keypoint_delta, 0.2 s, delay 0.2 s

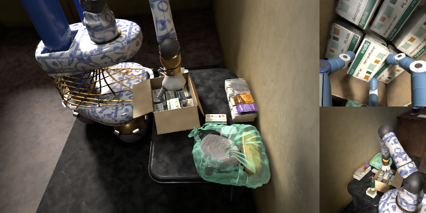R -24 702 699, 2 99 -12, 100 -1 9, 63, tips 0 -46 147, 31 19 146, -31 20 146. Base. Camera 777, -10 71 70, 99 13 0

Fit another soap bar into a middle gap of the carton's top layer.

R500499503493499495506499497t500498500i505502500m495502500 B500500500
